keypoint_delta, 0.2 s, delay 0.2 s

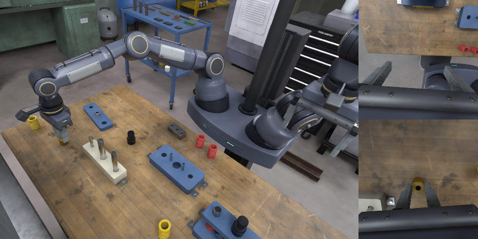R -366 600 570, 0 100 0, -81 0 58, 27. L 345 345 381, 0 100 0, -70 0 71, 110. Base. Camera 636, 6 64 76, 100 -9 0

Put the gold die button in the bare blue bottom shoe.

R501473500478500516521500483 L500500500500500500500500500 B500500500
